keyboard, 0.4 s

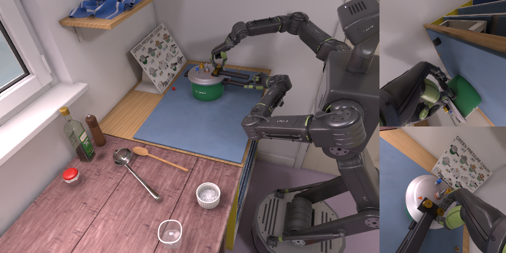R 106 693 1242, 1 100 0, -91 1 41, 17, tips 15 31 123, 24 63 125, 6 62 124, -10 40 61, -21 40 55. L 247 763 1142, -89 30 34, -42 -27 -87, 23, tips 15 -27 124, 24 -64 125, 6 -67 126, -10 -43 56, -22 -42 51. Base. Camera 877, -5 67 74, 100 7 0

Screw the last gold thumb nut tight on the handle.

R> e43 x17 thumb 1 6 -4 index 0 -5 -2 middle 0 -4 -2 ring 0 0 -3 little -1 1 -3 L> x15 middle 0 1 0
